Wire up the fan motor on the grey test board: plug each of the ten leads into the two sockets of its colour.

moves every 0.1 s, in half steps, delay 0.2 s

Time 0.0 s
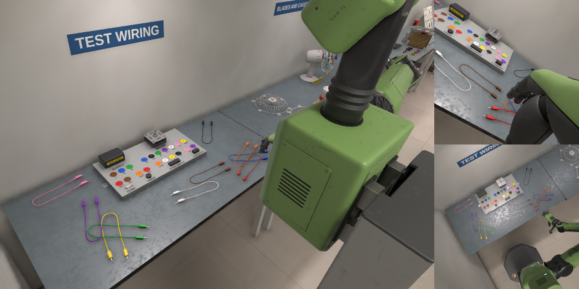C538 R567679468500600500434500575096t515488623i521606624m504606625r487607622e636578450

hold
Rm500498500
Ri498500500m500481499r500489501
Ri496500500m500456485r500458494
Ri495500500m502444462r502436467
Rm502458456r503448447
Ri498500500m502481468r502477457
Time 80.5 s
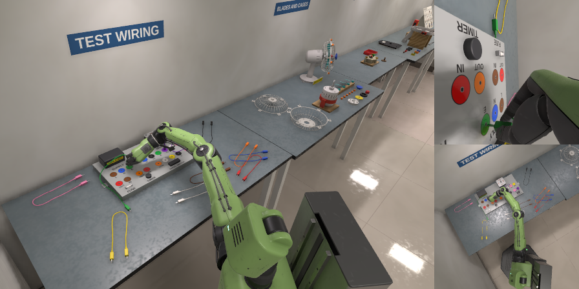C538 R416725501428567518471494405000t515536624i516556626m506545562r490543555e503681465

R500500500
R500494500500498498500
R500490500
R500492498500500500500t503524490i505475488
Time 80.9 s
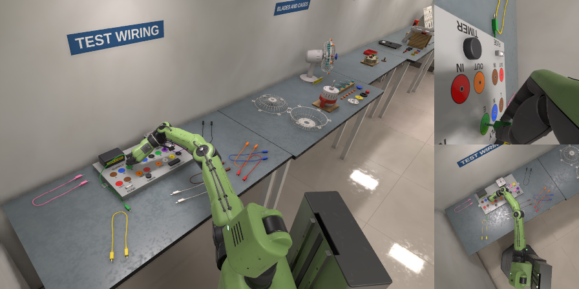C538 R416725501428567518471494405000t516536625i516556626m506545562r490543555e503681465

R500496498t502516495i503482493
Rt502513496i503486495
hold
hold
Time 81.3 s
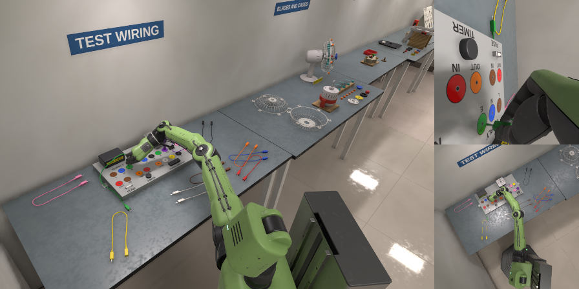C538 R416724501428567517471494404000t517535625i516556626m506545562r490543555e502680465

R504502501500498500500
R508504502
R506506501
R502508499
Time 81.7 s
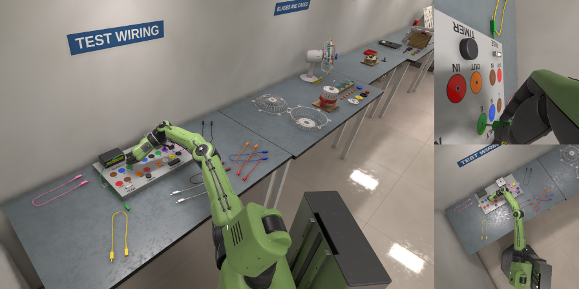C538 R416724501428567517472494404001t517535625i518556626m506545562r490543555e502680465

R500508498
R500508500
R500508500
R500508500t502516495i501482493
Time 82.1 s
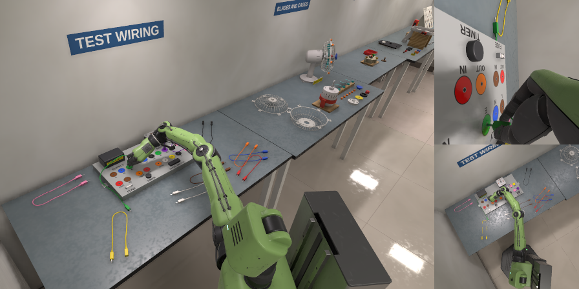C538 R417725501428567516472494404001t517535625i518556626m506545562r490543555e503681465

Rt503519493i502480491
Rt504522492i504477490
Rt504525490i505475488
Rt504527489i505473487
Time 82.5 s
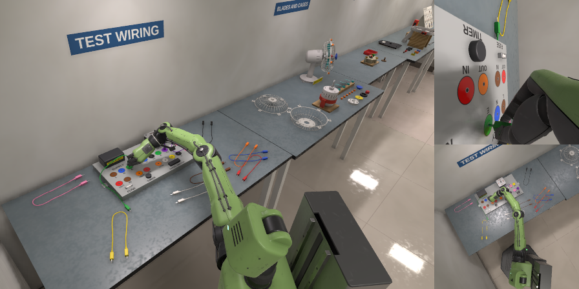C538 R417726501428567517472494404001t516535625i516556626m506545562r490543555e503681465

R500504500500500500500t505528488i506472486
R498504500502498500500
R499506498504496501500
R499508498506496501500
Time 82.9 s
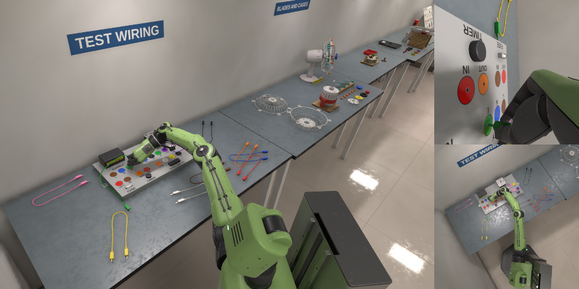C538 R417726501427567517472494404000t516535625i516556626m506545562r490543555e503681465

R499512498506496501500
R498516500
R500518502500502500500
R500518500
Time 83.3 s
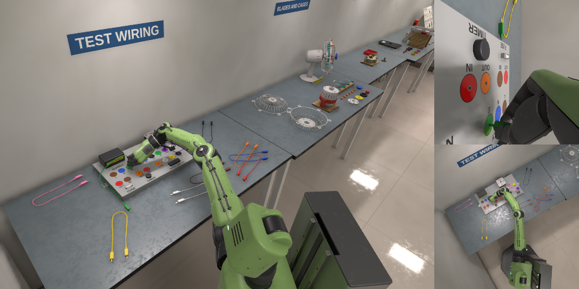C538 R417727501426565517475497403000t517535625i516556626m506545562r490543555e503681465

R498520500
R497520503498502500500
R499520506499504498500
R499520504499502498500
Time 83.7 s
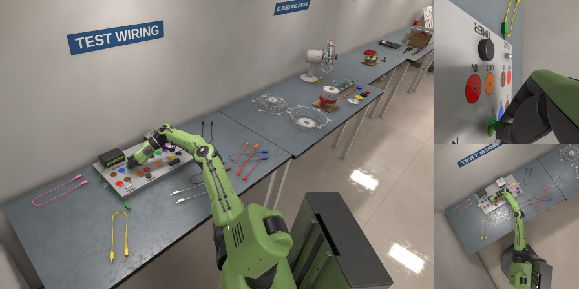C538 R417728501426565518474498403000t515536624i516556626m506545562r490543555e503682465

R501520502t503528488
hold
R500520500500498500500
hold
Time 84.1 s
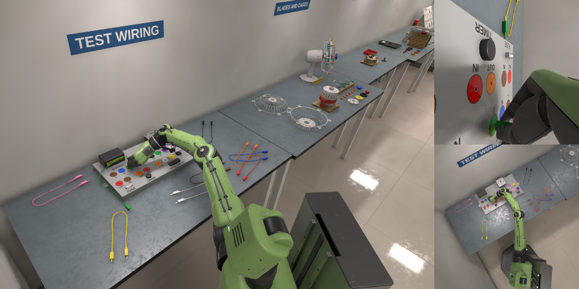C538 R417728501426565519474498404000t514536624i516557626m506545562r490543555e503682465

hold
hold
hold
Rt507527488i506472486
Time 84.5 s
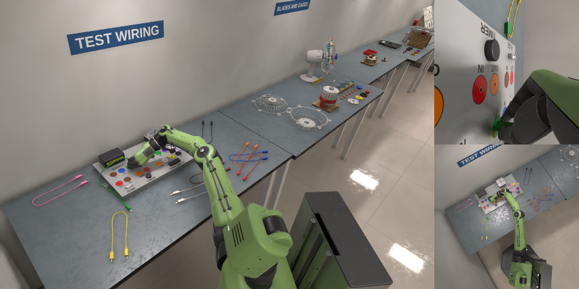C538 R418729501426564518475498403000t512536624i516557626m506545562r490543555e503683466

hold
hold
hold
hold
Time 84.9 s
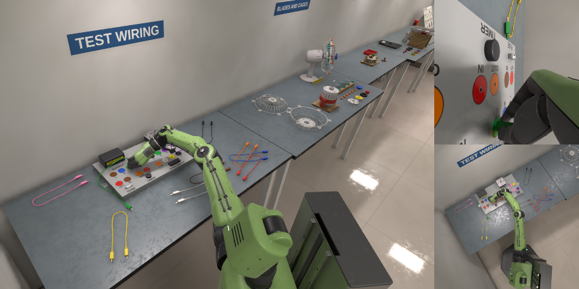C538 R418729501426564518475498403000t512537624i516557626m506545562r490543555e503683466

R498506501t505521492i504478491
R498502501t502507498i501492498
R498500500500500500500t500499500i500501500
Rt499498500i499502500
R498500500500500500500t500497500i500503500
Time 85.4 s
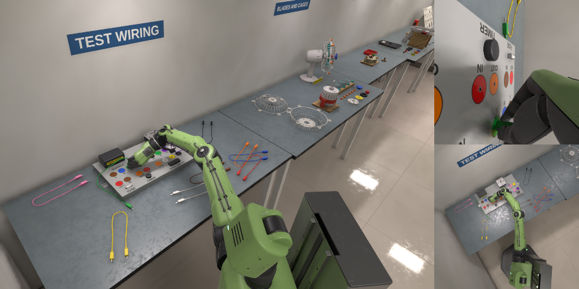C538 R417729501426565518475497403000t513536624i516558626m506545562r490543555e503683466

R502498500t500496500i500504500
R513486497496494499500t501491500i499509499m500499505r500498504
R528470495492488498500t502493500i499507499m500499504r500499505
R539446493487484501500m500499508r500499505
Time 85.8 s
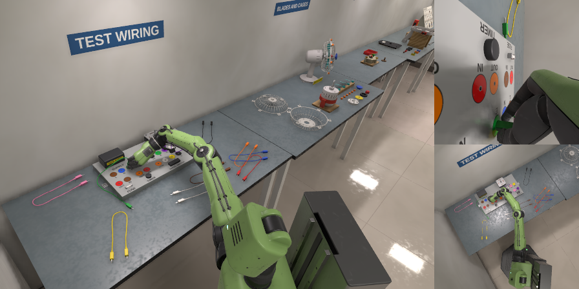C538 R417729501426565517475497403005t513533624i516561626m506545562r490543555e503683466

R543428492487484503500i500501500m500500503r500499506
R531426491487488503500t501500500m500500502r500499505
R517434490490494500500m500500502r500499504
R509444490489500493500
